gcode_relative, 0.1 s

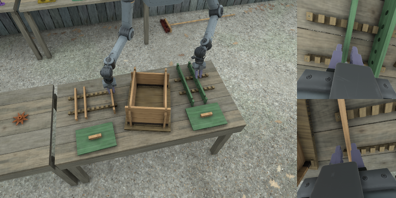R 381 -476 116, 1 1 -100, 3 -100 -1, 24. L 374 235 103, 34 0 -94, 0 -100 0, 24. Base. Camera 1382 -411 1390, -56 13 -82, 22 98 0

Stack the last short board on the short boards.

T1 G91 G1 X-1.3 Y-1.5 Z-4.7 A0.0 B0.2 C-0.5 S23.6
